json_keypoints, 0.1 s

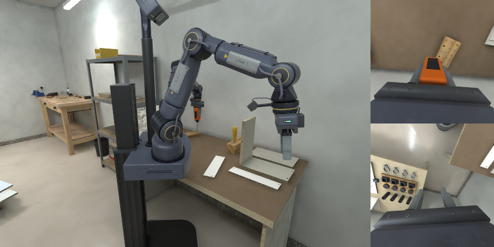R 430 -464 360, 12 -8 -99, 40 92 -3, 45. L 281 631 220, 0 -1 -100, -72 70 -1, 42. Base. Camera 112 -964 597, 4 96 -27, 100 -4 -1
{"right": {"points": [416.1, -454.6, 478.6, 417.0, -493.8, 360.7, 442.7, -434.3, 359.0]}, "left": {"points": [280.5, 631.6, 340.3, 258.3, 652.1, 220.1, 302.7, 609.1, 220.5]}, "base": [0.0, 0.0, 0.000]}

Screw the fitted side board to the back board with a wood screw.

{"right": {"points": [416.0, -454.4, 478.8, 417.0, -493.5, 360.8, 442.7, -434.0, 359.1]}, "left": {"points": [252.1, 653.7, 326.9, 233.6, 671.5, 206.9, 270.8, 635.5, 207.0]}}
